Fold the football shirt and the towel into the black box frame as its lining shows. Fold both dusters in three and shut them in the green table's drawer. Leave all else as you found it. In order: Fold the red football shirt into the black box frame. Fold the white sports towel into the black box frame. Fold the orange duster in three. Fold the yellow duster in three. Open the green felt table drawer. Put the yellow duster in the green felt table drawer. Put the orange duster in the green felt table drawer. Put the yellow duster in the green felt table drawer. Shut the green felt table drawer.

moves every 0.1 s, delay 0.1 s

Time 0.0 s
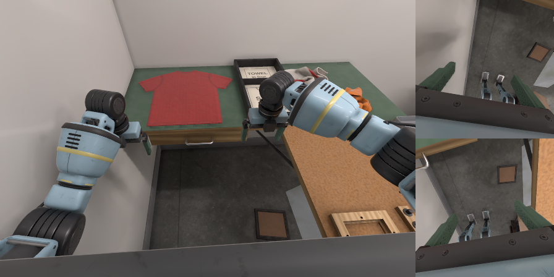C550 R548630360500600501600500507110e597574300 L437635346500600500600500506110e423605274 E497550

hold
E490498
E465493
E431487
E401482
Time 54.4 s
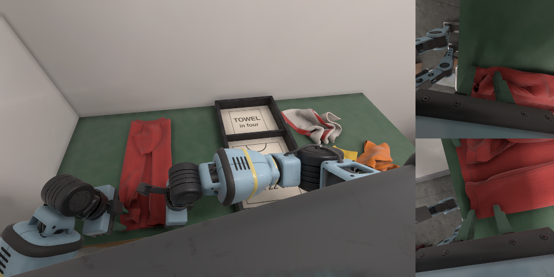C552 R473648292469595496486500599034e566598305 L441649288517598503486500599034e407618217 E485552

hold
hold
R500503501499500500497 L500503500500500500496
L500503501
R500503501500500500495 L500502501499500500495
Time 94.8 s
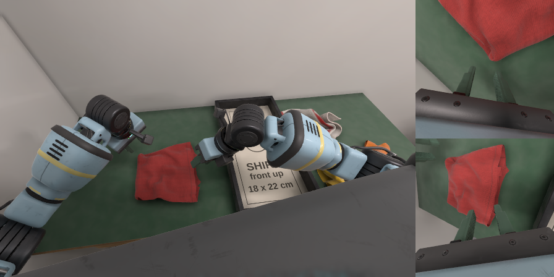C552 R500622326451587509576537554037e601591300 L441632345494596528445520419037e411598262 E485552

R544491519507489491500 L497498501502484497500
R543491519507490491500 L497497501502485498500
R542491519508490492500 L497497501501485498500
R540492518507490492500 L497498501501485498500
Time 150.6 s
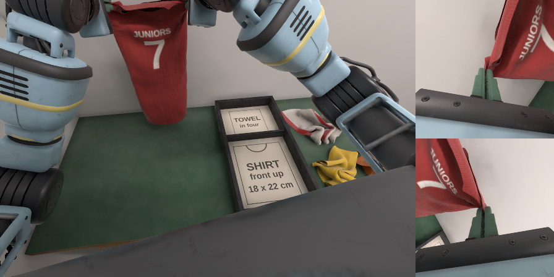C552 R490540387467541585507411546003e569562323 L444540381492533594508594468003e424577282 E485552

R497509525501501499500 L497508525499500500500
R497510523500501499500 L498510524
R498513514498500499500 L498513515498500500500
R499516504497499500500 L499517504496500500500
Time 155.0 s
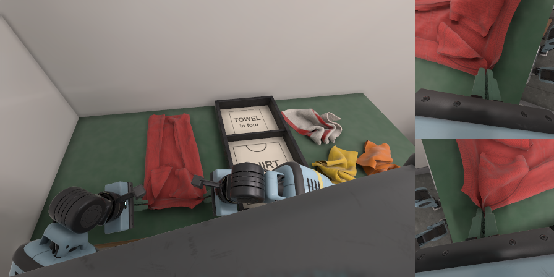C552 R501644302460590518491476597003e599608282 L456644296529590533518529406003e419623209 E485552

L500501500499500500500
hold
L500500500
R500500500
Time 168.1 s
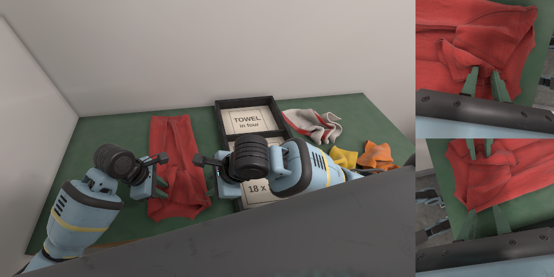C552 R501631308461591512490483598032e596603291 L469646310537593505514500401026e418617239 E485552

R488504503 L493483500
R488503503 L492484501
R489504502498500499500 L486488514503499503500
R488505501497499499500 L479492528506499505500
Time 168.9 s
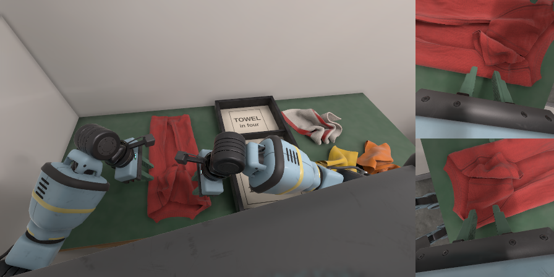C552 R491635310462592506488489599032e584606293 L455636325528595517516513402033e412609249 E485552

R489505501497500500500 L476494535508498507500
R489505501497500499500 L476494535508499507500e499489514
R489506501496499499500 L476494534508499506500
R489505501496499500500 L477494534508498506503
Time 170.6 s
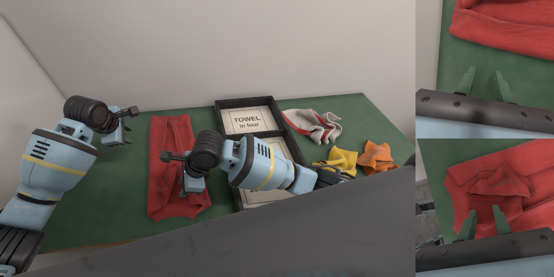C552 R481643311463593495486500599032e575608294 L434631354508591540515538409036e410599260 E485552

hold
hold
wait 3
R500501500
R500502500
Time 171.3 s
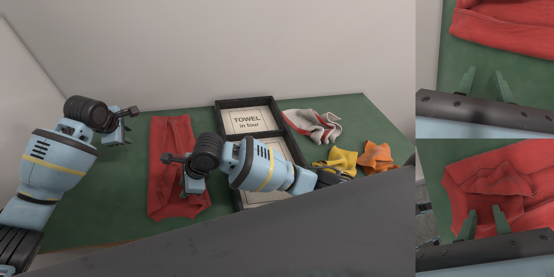C552 R481644311463593495486500599032e575608294 L434631354509591540515538409036e410599260 E485552

R500503500
hold
R500502500
R500503500500500500497
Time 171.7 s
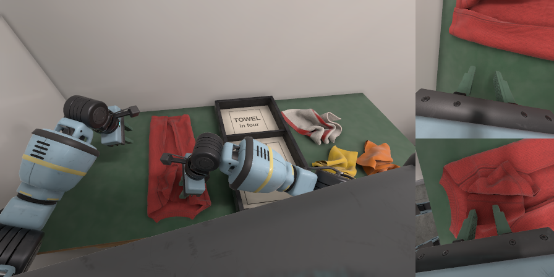C552 R481645311463593495486500599032e575608293 L434631354509591540515538409036e410599260 E485552

R500503500
R500502500
R500502500
R500503500
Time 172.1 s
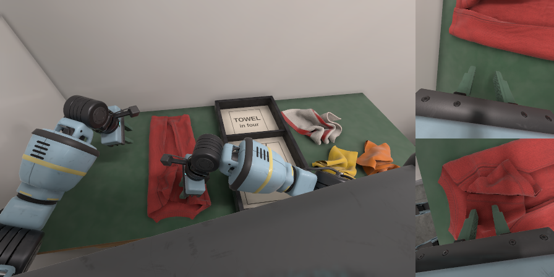C552 R481647311463593495486500599029e575608293 L434631354509591540515538409036e410599260 E485552

R500503500
R500502500
R500503500
hold
R500502500
hold
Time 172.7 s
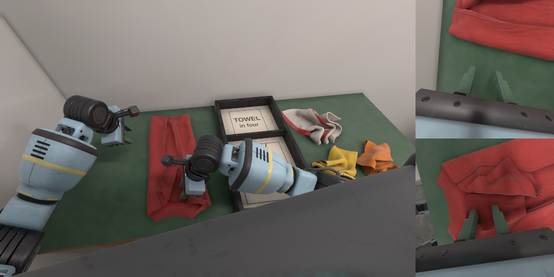C552 R481647311463593495486500599029e575609293 L434631354508591540515538409036e410599260 E485552

hold
R500502500500500500497
hold
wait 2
R500502500500500499496
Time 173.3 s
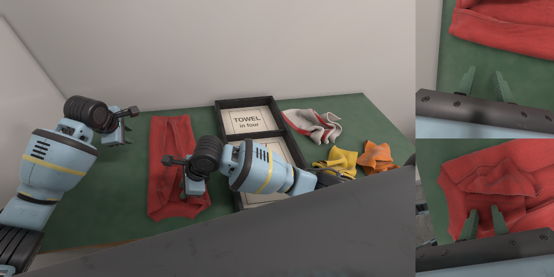C552 R481647311463593495486500599026e575609293 L434631354509591540515538409036e410599260 E485552

hold
hold
hold
R500502500500500500496
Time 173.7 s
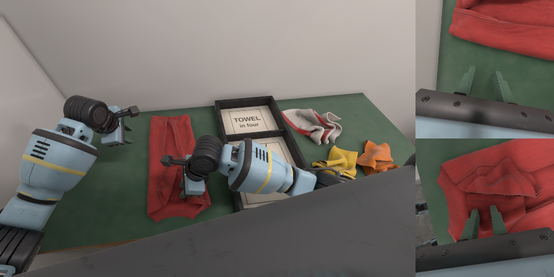C552 R481647311463593495486500599023e575609293 L434631354509591540515538409036e410599260 E485552

hold
hold
hold
R500502500499500500495
hold
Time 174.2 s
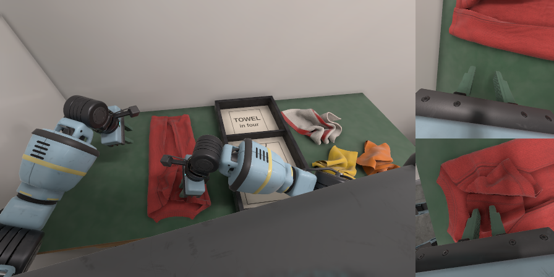C552 R481647311463593495486500599015e575609293 L434631354509591540515538409036e410599260 E485552

R501502500500500500500
hold
R500502500500500500496
hold
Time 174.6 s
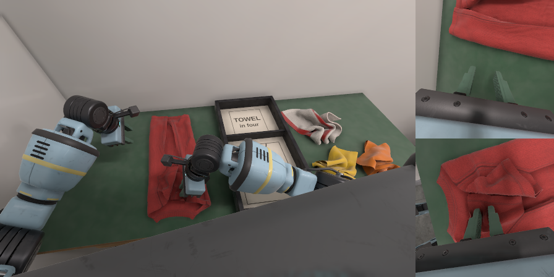C552 R481647311463593495486500599011e575609293 L434631354509591540515538409036e410599260 E485552

hold
hold
R501503499500500499497
hold
R500502500
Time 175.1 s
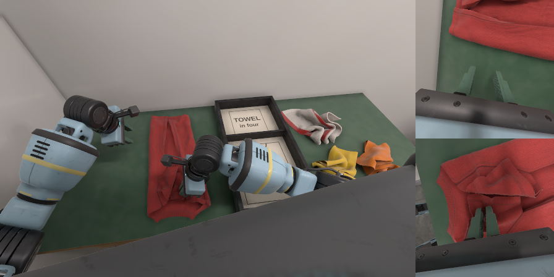C552 R481647311463593495486500599007e575609293 L434631354509591540515538409036e410599260 E485552

hold
R501502499500500500497
hold
R500502500
hold
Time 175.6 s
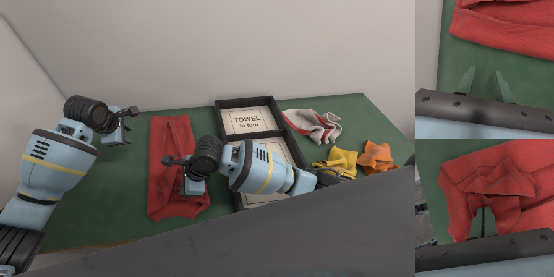C552 R481647311463593495486500599002e575609293 L434631354509591540515538409036e410599260 E485552

hold
hold
hold
hold
hold
hold
hold
R501503500
hold
R500502500
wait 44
R498497499
R495492499
R492488499
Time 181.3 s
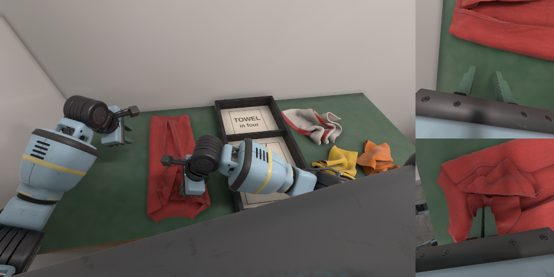C552 R480646311463593495486500599002e574608293 L434631354509591540515538409036e410599260 E485552

R492488499
R490493498
R488498498
R487501497
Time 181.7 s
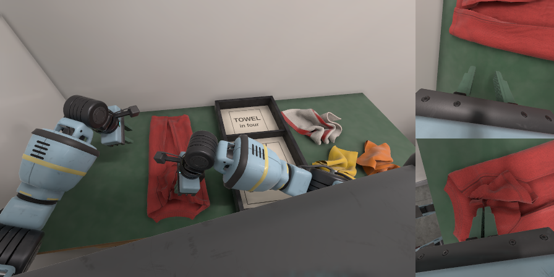C552 R476642310463593495486500599002e569608295 L434631354508591540515538409036e410599260 E485552

R486501497
R487501497
R488501497
R492501498
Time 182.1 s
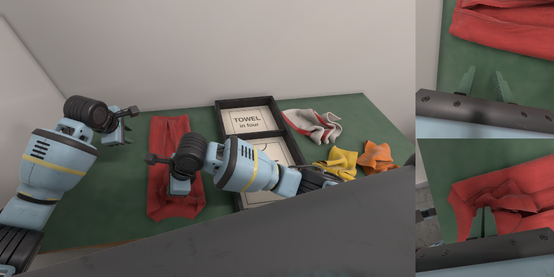C552 R471643309463593495486500599002e564608295 L434631354508591540515538409036e410599260 E485552

hold
hold
hold
hold
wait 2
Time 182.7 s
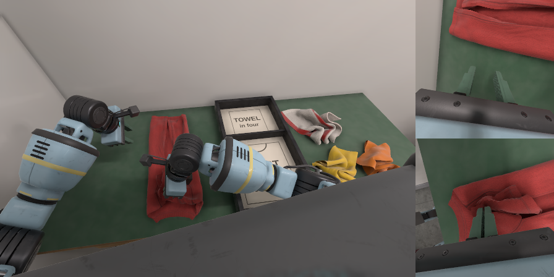C552 R469643308463593495486500599002e563608295 L434631354509591540515538409036e410599260 E485552

hold
R500500500
R500500500500500500507
R500501500
R499502500500500500511
R499504500
R499504500500500500509
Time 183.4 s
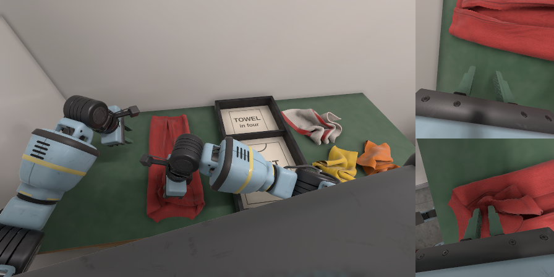C552 R469643308463593495486500599017e563608294 L434631354509591540515538409036e410599260 E485552

R499503500
R500503500500500500503
R502498500
R506490501500500500503
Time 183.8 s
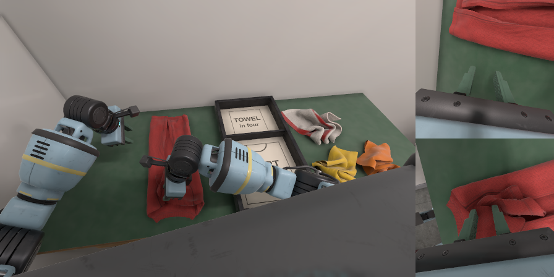C552 R469645308463593495486500599029e564608294 L434631354509591540515538409036e410599260 E485552

R508484501
R508484502
R512487512500503501500
R519491527501508502500
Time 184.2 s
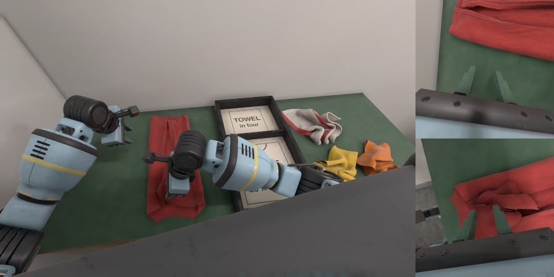C552 R472638310463593495487500599032e567607296 L434631354509591540515538409036e410599260 E485552

R524493536502511502500
R525494538503512502503
R525494538503512502500
R524495537503512502500
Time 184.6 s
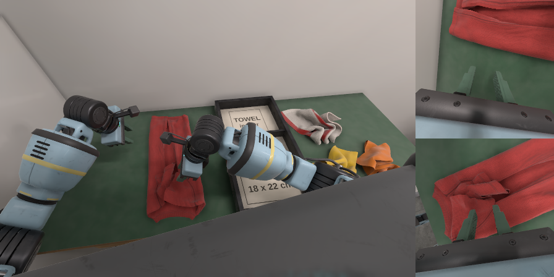C552 R482635325460591505503496600035e576605297 L434631354509591540515538409036e410599260 E485552

R524494538503512503500
R525494538503512503500
R525494538503512503500
R525494537503512502500
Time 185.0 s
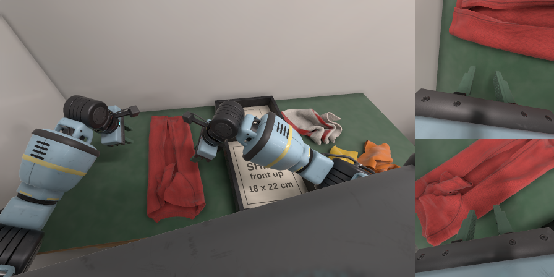C552 R493632341458589516521493597035e584602298 L434631354509591540515538409036e410599260 E485552

R525494537503512502500
R525494537503512502500
R517496526502508502500
R507498512501504501500
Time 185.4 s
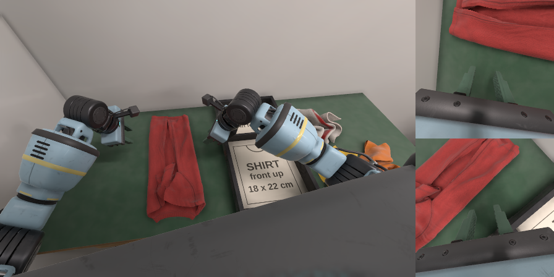C552 R504630357458587527538490592035e588600299 L434631354509591540515538409036e410599260 E485552

R501500502
hold
hold
B506500493
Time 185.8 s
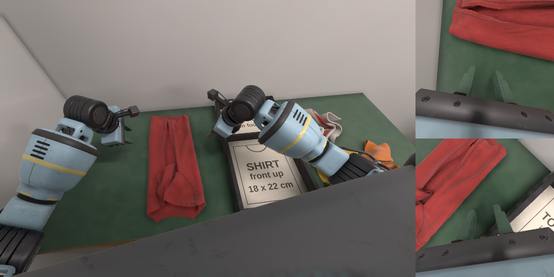C552 R504630359458587528540490591035e588600299 L434631354509591540515538409036e410599260 E485552

B517500480
B525499469
B524499469
B514500483
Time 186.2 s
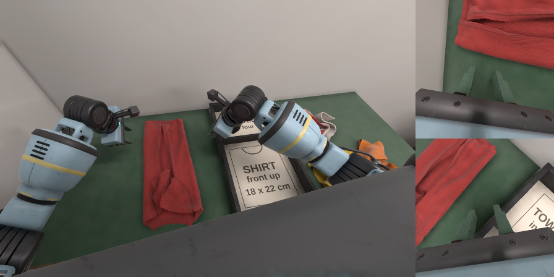C552 R505630359459587528540490591035e589600299 L434632354509591540515538409036e410599262 E485552

hold
hold
hold
hold
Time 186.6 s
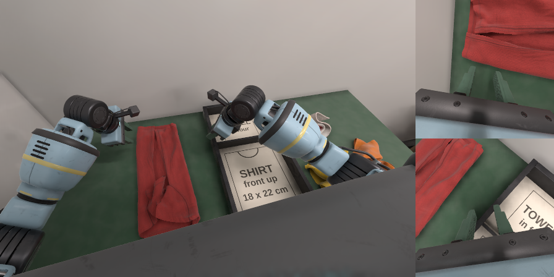C552 R504629359458586528540490591035e588600299 L434631355508591540515538409036e410600261 E485552

hold
hold
hold
hold
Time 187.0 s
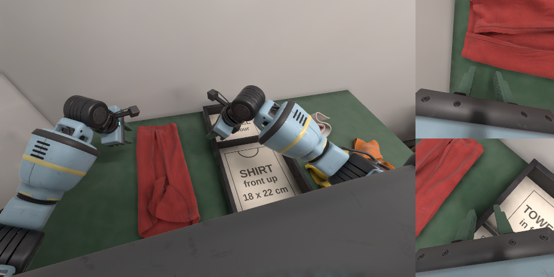C552 R504630359458587528540490591035e588600299 L434631354509591540515538409036e410599260 E485552

hold
R490503506500501502503 L500502506500494495500
R479505512500502503500 L499504510500489489500
R475506514500503504500 L498506512499487487500
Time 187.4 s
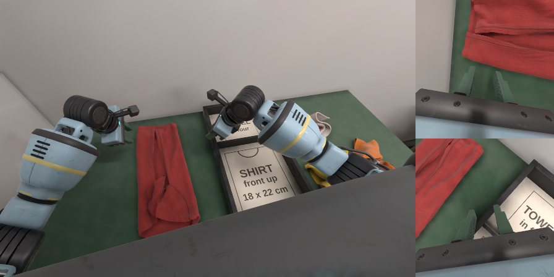C552 R501630360457586528541491591038e584601300 L434632356511591540522537410036e411600261 E485552

R475506514500503504500 L499505513499487487503
R475506514500503504500 L499504513500487487500
R476505514500503504500 L499504513500487488500
R476506514500503504500 L499505513500487488500
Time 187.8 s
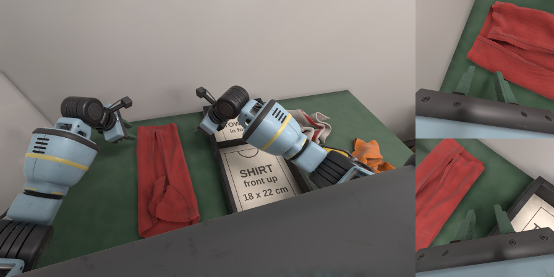C552 R490633366453583530545494589038e573601302 L433634361521588542546529416039e415600263 E485552

R475505515500503504503 L499504513500487487500
R475506514500503504500 L498505513500487487500
R475505514501503504500 L498504513500486487503
R476506514501502504500 L499504513499487488500
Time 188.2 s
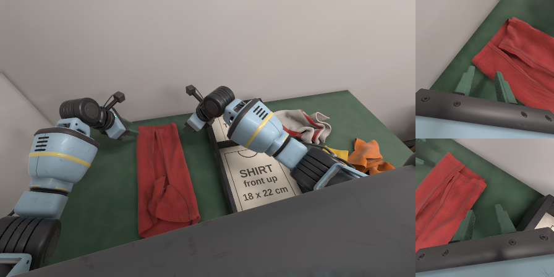C552 R479635373450581532550497587041e563600303 L433636367528584547567518428039e418599265 E485552

R476506514500502504500 L498504514499487488500
R476505515500503504500 L498503514500487488500
R478505514500503503500 L498504512500488488500
R486503508500502502500 L499502507500492493500
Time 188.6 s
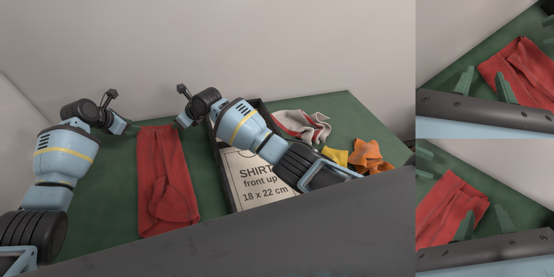C552 R470638378447578533552499585041e554597305 L432638372533579552580505440042e420598267 E485552

hold
hold
L500501500500500500500
L499501500
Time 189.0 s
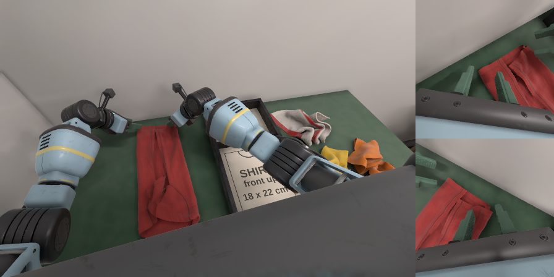C552 R466638380446577534554500584041e549596305 L432638374534577554584500446042e421597268 E485552

R500501500 L500501500
R499506502499500501500 L501506501499500499500
R498512503498500502500 L503512503499500498500
R497514504497500502500 L504514504499500497500
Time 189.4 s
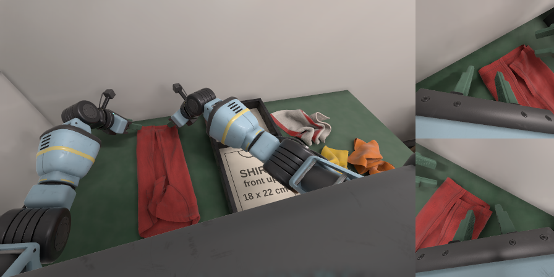C552 R466640381445577533554502584041e548595305 L432640375535577553584498446042e422596269 E485552

R497513503497500502500 L504514503498500497500
R498507502 L502509502
hold
hold
